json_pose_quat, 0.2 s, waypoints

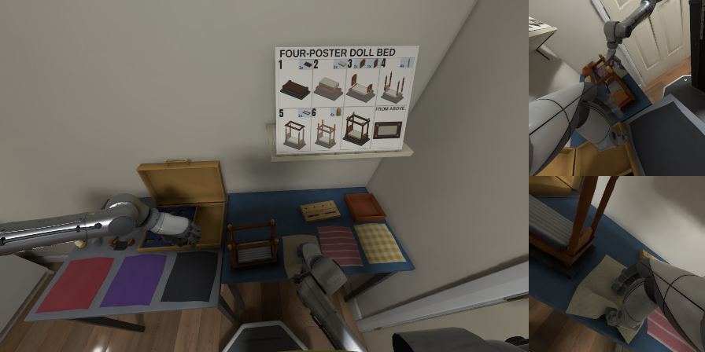R 391 -181 16, 0 3 -100, 100 -2 0, 40, tips 14 23 134, 25 79 135, 7 78 135, -11 43 72. L 430 252 167, 0 -1 -100, -3 100 -1, 28, tips 15 -29 134, 25 -73 136, 6 -73 135, -11 -74 131. Base. Head -4 45. Camera 134 -4 785, 70 -5 -71, -7 -100 0
{"right": {"position": [0.391, -0.181, 0.016], "rotation": [0.010, -0.713, -0.701, -0.010], "gripper": 0.040, "thumb": [0.014, 0.023, 0.134], "index": [0.025, 0.079, 0.135], "middle": [0.007, 0.078, 0.135], "ring": [-0.011, 0.043, 0.072]}, "left": {"position": [0.430, 0.252, 0.167], "rotation": [0.001, 0.017, -1.000, 0.003], "gripper": 0.028, "thumb": [0.015, -0.029, 0.134], "index": [0.025, -0.073, 0.136], "middle": [0.006, -0.073, 0.135], "ring": [-0.011, -0.074, 0.131]}, "base": [0.000, 0.000, 0.000], "head": [-0.069, 0.785]}

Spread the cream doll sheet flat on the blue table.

{"right": {"position": [0.393, -0.181, 0.013], "rotation": [0.011, -0.713, -0.701, -0.009], "gripper": 0.047, "thumb": [0.014, 0.020, 0.134], "index": [0.026, 0.082, 0.135], "middle": [0.007, 0.084, 0.136], "ring": [-0.011, 0.044, 0.071]}, "left": {"index": [0.025, -0.074, 0.135], "ring": [-0.011, -0.074, 0.132]}}
